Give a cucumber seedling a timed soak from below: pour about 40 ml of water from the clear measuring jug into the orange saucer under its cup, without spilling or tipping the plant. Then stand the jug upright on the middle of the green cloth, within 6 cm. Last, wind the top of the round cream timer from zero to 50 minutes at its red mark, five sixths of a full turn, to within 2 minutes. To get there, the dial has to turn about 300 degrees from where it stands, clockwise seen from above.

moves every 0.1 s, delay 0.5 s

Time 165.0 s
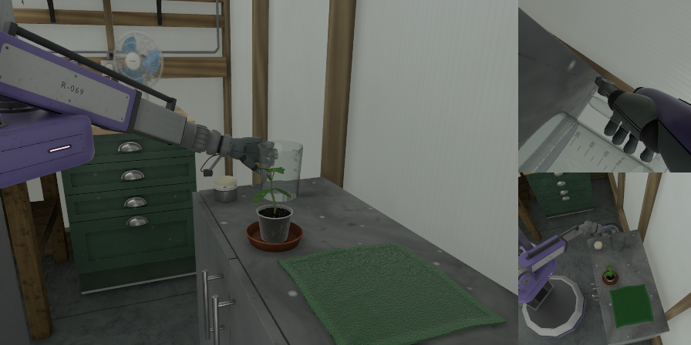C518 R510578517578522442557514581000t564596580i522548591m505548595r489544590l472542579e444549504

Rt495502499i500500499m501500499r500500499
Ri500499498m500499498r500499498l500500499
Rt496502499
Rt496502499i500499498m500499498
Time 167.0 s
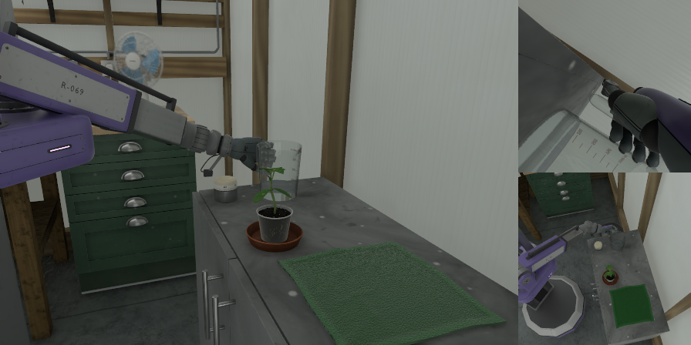C518 R510578517578522442557514581000t555600578i522539577m505538579r489536575l473538572e444549504

R500498499i500500498m500500498r500500498
R500493499l500500499
R500486499500499501500m500500498
R500478499500500502500i500500498r500500498
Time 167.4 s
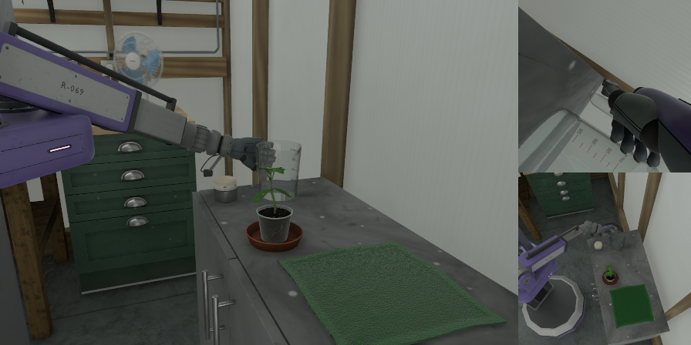C518 R510578517578522442557514581000t555600578i522539575m505537577r489536574l473538571e444549504

R501474498501502503500i500501500m500501500r500501500l499500500
R503474496504504503500t503498501
R505477494507506504500t506497502i500500499m500500499r500500499
R506481493509507505500t508496502r500500499l499500500
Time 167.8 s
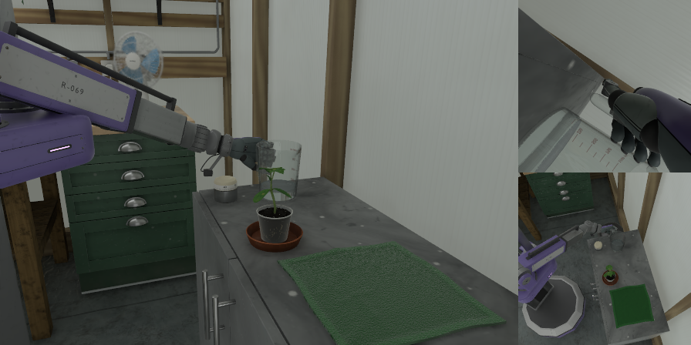C518 R510577517578522442557514581000t555600578i521538575m505537576r489536574l473538570e444547504

R507485492510508505500t508496502m500500498
R507489491511509505500i500500498m500500498r500500498
R508490491512509504500
R508492491512509504500i500499496m500499495r500499496l498498495
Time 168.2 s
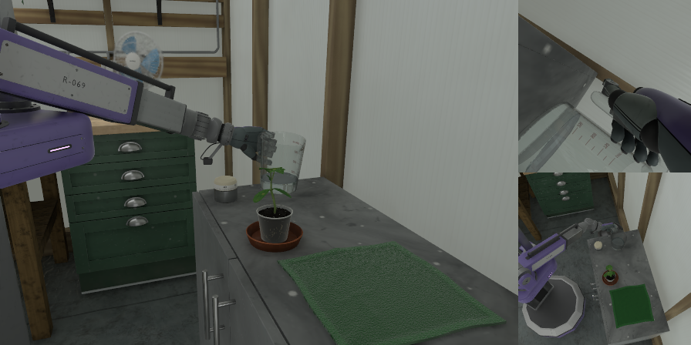C518 R511568517575527440558513580000t556600577i521539575m505537576r489536574l474539572e445538503

R508492491512509503500
R508492490512509503500i500499496
R508492490512509503500i500500496m500500495r500499496
R507493490512509502500i500500496m500500495
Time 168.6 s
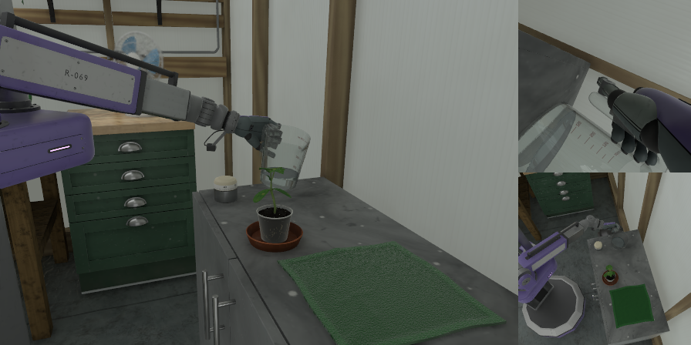C518 R513564514566541438566507575000t563597579i521538574m505536575r489536574l474539573e450530503

R507493490512509502500i501500496m500500495
R507493489511510501500i501500496m500500495r500500496
R508493489512510501500i500500496m500500495r500500496
R507493490512509501500i500500496r500500496
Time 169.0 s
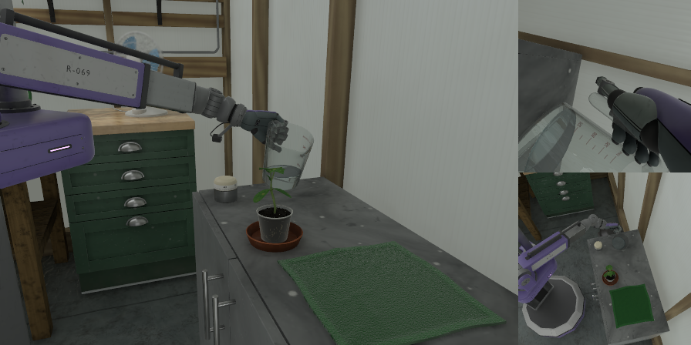C518 R516562510557554438574498567000t564596579i521536572m505535573r489534572l474538570e454526501

R507493489512509501500i500500496m500500495r500500496
R507493487512509500500i500500496
R507494486512509500500i500500496m500500495r500500496
R507495484512509500500i500500496m500500495l499499498
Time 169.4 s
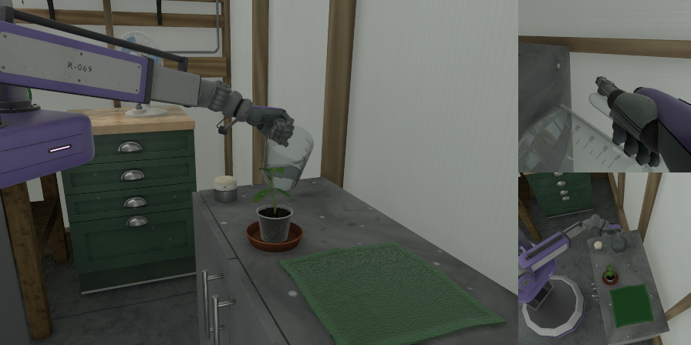C518 R519560507548565441582490556000t564596579i522535570m505533570r489533570l474538570e458522499

R507495482511509499500i500500496r500500496
R506496481511509499500i500500496m500500495
R504497480509508499500i500500496r500500496l499499498
R504499479508507499500i500500496m500501495
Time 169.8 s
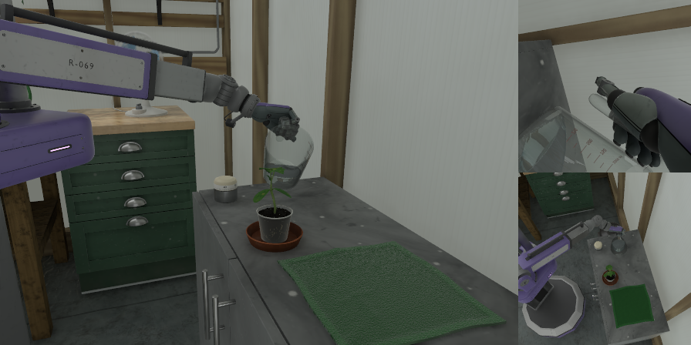C518 R521559503541574447588482544000t564596579i521534568m505531567r489531568l474538569e461519495

R503500480506506499500i501500496m500501495r499500496
R502501482505505499500i501500496l499499498
R501501485503504499500i500500496m500501495r500500496
R500500489502503500500i500500496
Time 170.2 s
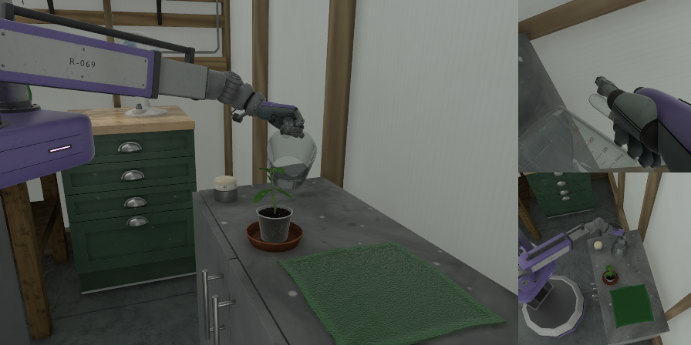C518 R524558496536581454592476530000t564596580i521533567m505530564r489530566l474537568e463517489

R500500492501502500500i500500496m500501495r500500496l499499498
Ri500500496
Ri500500496m500501495r500500496
Ri500500496l499500498
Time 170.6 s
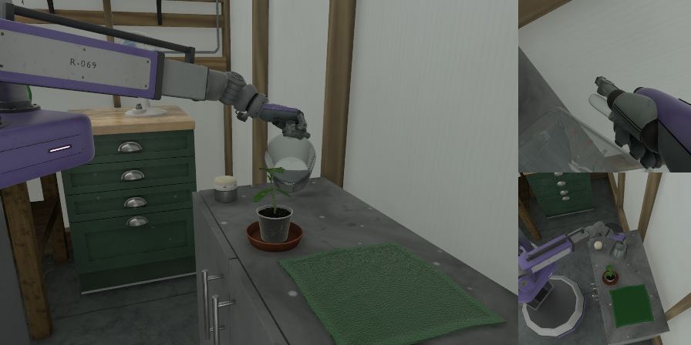C518 R525559490534584458594472521000t564596580i522532565m505529561r489529564l474536567e464518483

Rr500500496
Rl499500498
Rr500501496
Rr500501496
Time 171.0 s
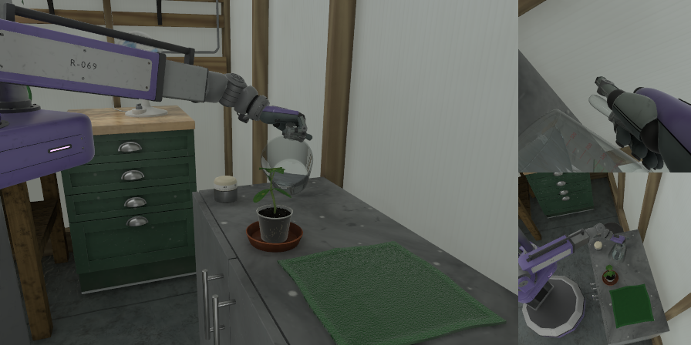C518 R525559487534585459594471518000t564596580i521531564m505528559r489528561l474535566e464518482

Rl499500498
Rr499501496
hold
Rr500501496
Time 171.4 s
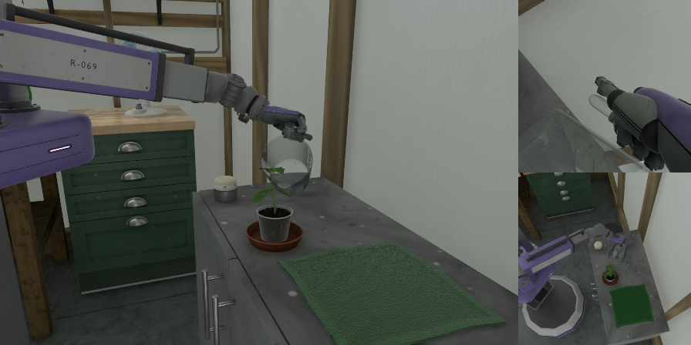C518 R525560487534585459594471518000t565596580i521531563m505527558r489527559l474534565e464518482

hold
Rr500501496
Rl499500498
Rr500501496
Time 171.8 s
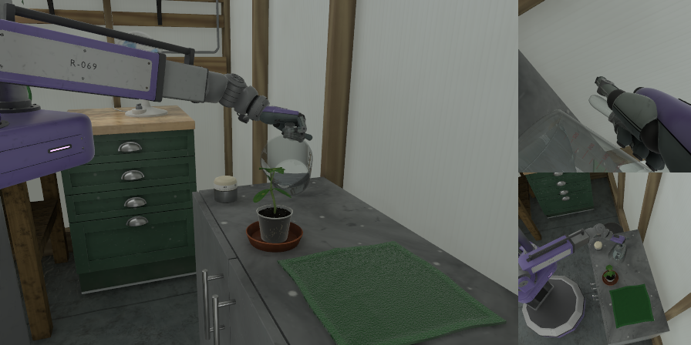C518 R525560487534585459594471518000t565596579i521531563m505527558r489526557l473534565e464518482

hold
Rr500501496
hold
Rr499501496
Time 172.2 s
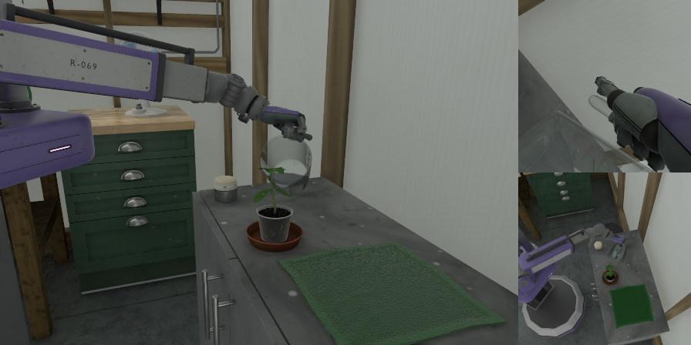C518 R525560487534585459594471518000t565596579i521531563m505527557r489526554l473534565e464518482

Rl500500498
Rr500501496
hold
hold
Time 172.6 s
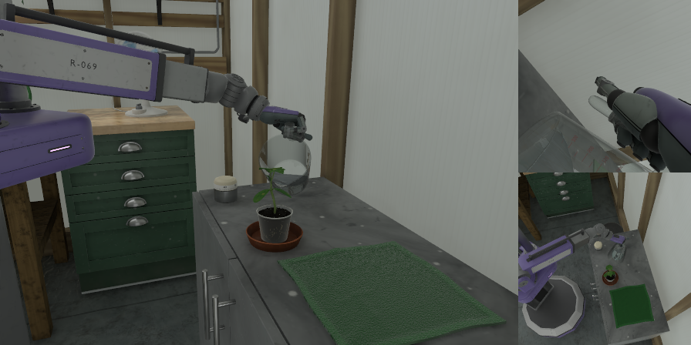C518 R525560487534585459594471518000t565596579i521531562m505527557r489525552l473534564e464518482

Rl499500498
hold
hold
hold
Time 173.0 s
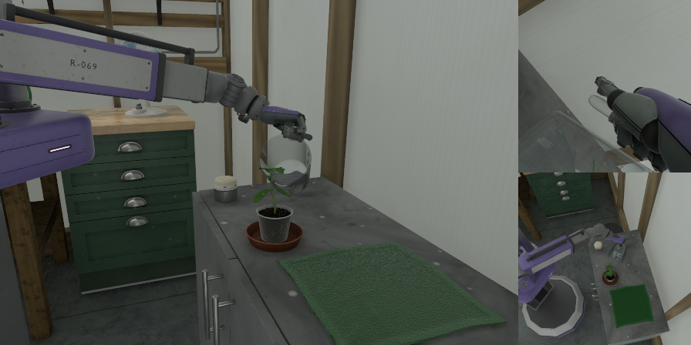C518 R525560487534585459594471518000t565596579i521531562m505527557r489525550l474534564e464518482

hold
hold
hold
hold
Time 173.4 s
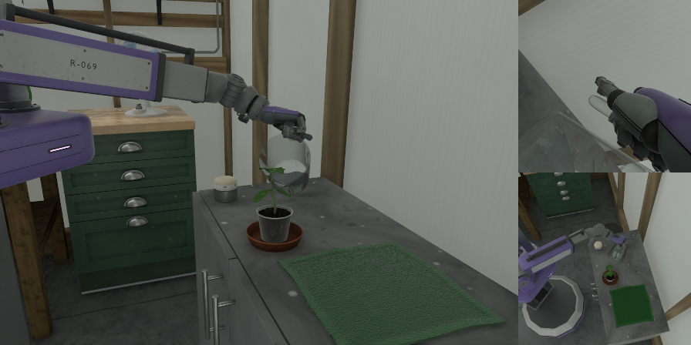C518 R525560487534585459594471518000t565596579i521531562m505527557r489525549l473533564e464518482

hold
hold
hold
hold
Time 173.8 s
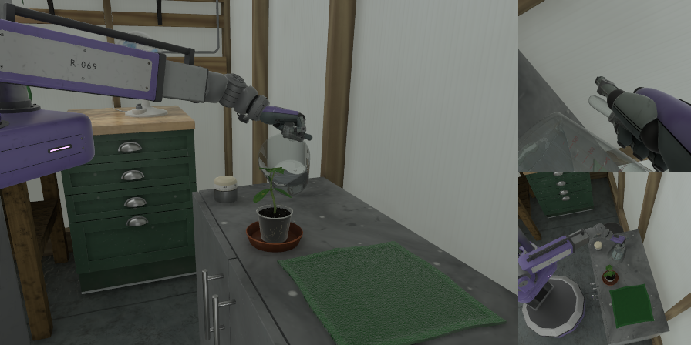C518 R525560487534585459594471518000t565596579i521531562m505527557r489525549l474533564e464518482

Rl499500498
hold
hold
hold
